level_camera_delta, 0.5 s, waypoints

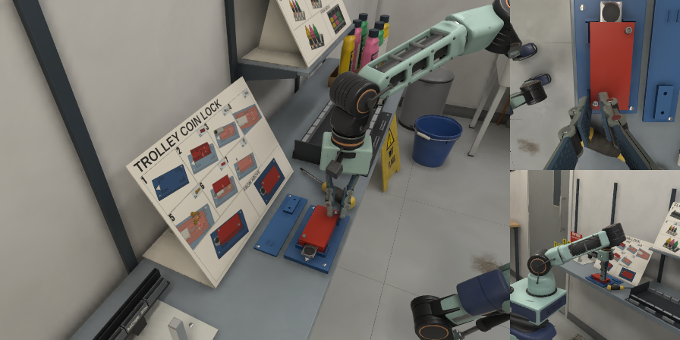R 169 559 576, 0 100 0, -98 0 21, 15. Camera 615, -2 61 79, 100 3 0

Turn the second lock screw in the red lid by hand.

R500501500499377500500
